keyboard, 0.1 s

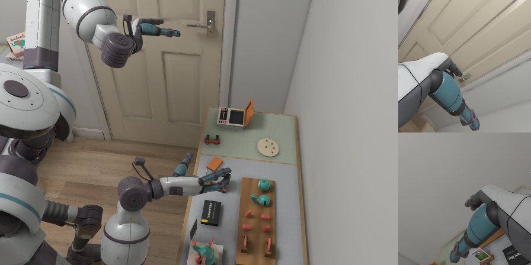R 26 846 657, 57 19 80, 82 -8 -56, 119, tips 21 -14 152, 30 130 154, 6 130 155. L -116 609 1097, 87 18 46, 49 -14 -86, 83, tips 21 14 152, 22 -126 154, 8 -54 93. Base. Camera 1874, 0 73 69, 100 0 0

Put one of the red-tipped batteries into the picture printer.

B 3 14 0.0
